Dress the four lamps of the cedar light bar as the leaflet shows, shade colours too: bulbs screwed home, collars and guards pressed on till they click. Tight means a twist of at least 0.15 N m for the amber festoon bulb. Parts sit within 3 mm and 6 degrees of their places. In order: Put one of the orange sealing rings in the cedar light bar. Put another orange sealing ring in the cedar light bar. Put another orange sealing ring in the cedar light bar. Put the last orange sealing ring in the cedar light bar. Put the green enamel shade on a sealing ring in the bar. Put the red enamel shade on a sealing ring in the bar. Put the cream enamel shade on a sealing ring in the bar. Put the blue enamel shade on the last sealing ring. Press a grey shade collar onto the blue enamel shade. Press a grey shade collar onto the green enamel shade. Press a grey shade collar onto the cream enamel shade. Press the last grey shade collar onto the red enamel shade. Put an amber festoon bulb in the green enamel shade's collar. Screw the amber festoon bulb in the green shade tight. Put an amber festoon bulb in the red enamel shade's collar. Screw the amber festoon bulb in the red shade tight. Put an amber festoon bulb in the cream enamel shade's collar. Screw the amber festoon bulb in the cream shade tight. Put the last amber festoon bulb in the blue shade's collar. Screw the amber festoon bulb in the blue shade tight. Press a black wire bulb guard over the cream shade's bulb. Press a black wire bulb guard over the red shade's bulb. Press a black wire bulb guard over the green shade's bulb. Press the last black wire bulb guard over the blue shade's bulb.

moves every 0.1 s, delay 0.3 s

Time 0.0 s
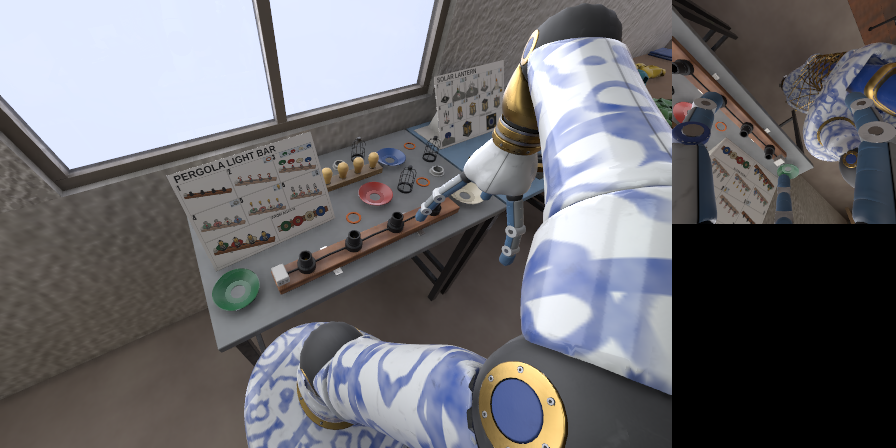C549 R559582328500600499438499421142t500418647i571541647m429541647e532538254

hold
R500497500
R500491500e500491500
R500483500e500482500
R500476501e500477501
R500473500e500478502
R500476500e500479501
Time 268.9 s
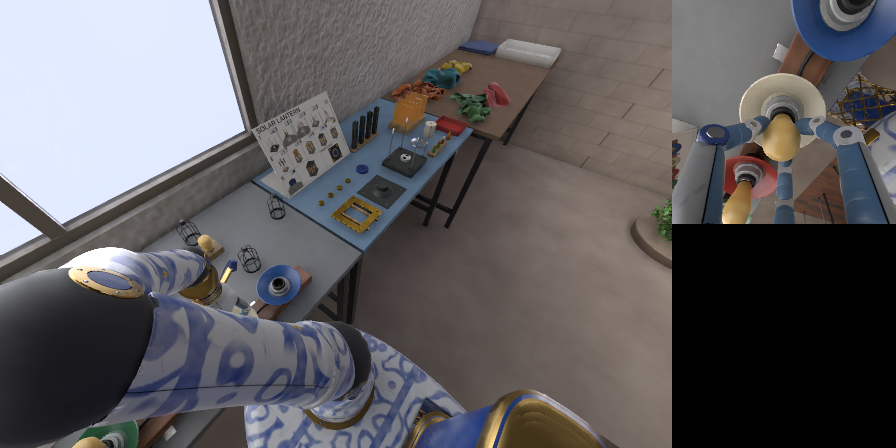C549 R437662315500600500574500433035t500473647i520512645m479514647e461540265

Rt500498499i501501499m498501499
R500496500t500493500i508504500m492503500
R501492500t500492500i512506500m490504500
R501485501i510505501m492503500
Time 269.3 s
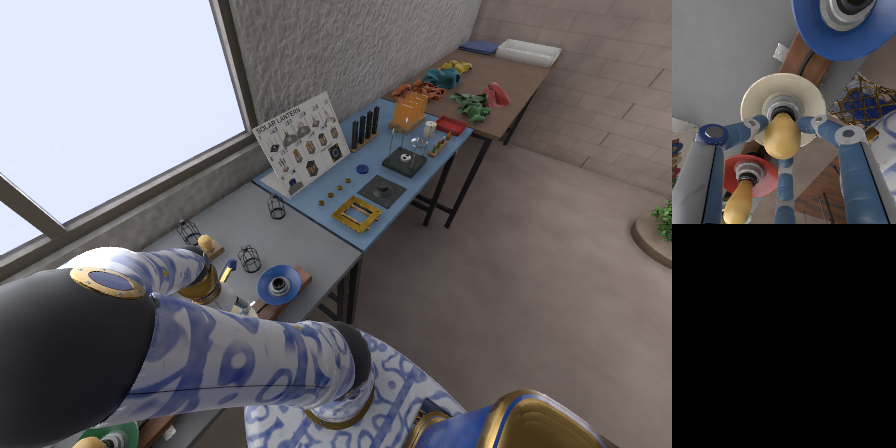C549 R437662315500600500574500433040t500470647i522514646m477516647e462540265

R499474503i505503501
R496468507500497500500m498500500e512497489
R492469514500493499500e502501493
R486477522500485499500e495501508
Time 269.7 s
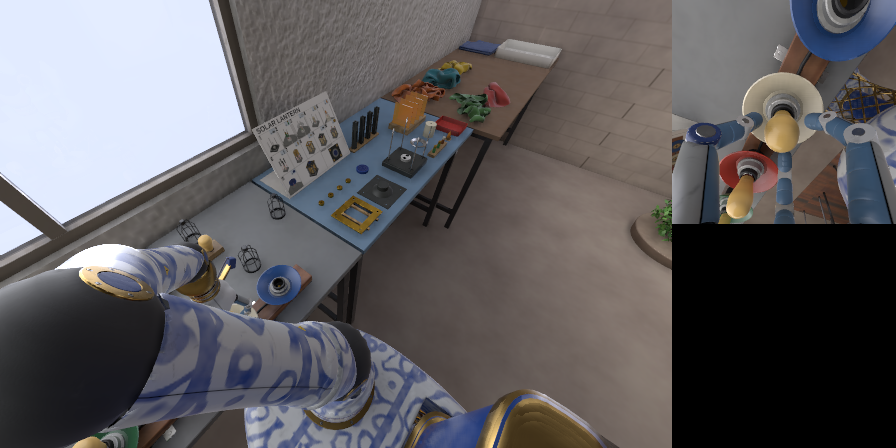C549 R437657316500600500574500433059t500463646i532519646m468519647e467538264

R483489529500472499500e490500523
R483498530500461500500e489499532
R484502527501457500500e491499531
R485503524501456500500e491502527
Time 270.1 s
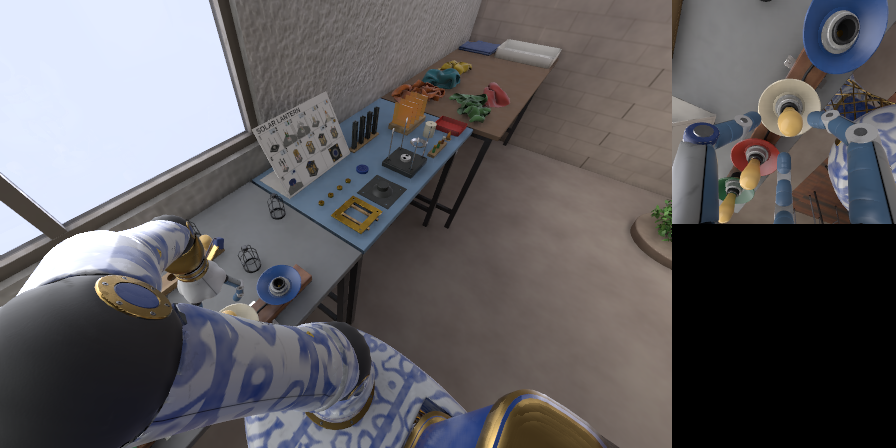C549 R432645323500600500584500446060t500462646i533519647m467519647e466538267

R486504523501456501500e489504524
R486504523500456501500
R486505523500456500500
R486505524501456500500
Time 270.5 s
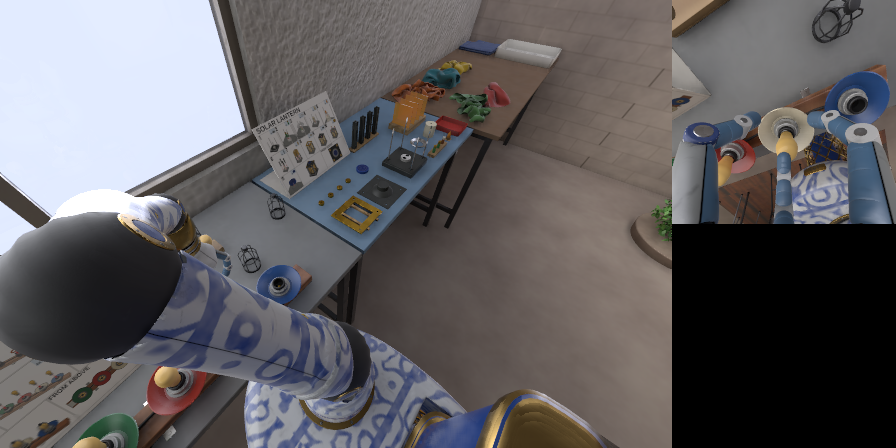C549 R425646334501600500600499507060t500462646i533519647m467519647e461539278

R487505523501456501500
R487504523500456501500
R486504523500456500500
R486505523501456500500
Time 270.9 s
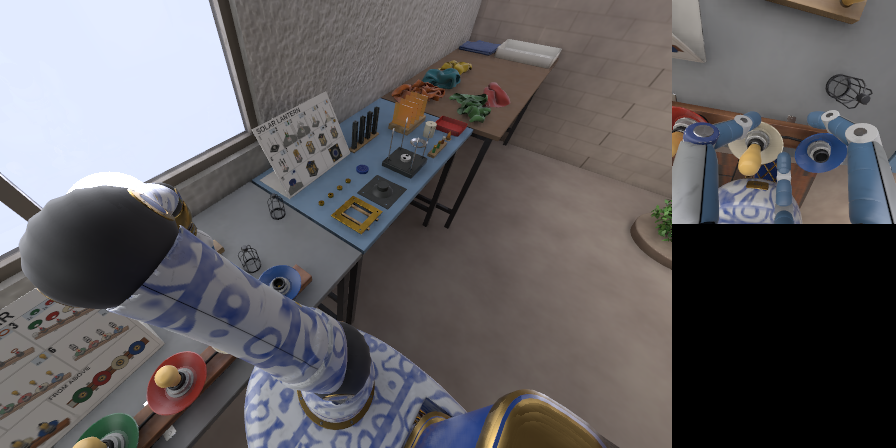C549 R419649344501600500574500567060t500462646i533519647m467519647e456542288

R486505523501457501500
R487505523500457501500
R487505523500456500500
R486505523501456500500
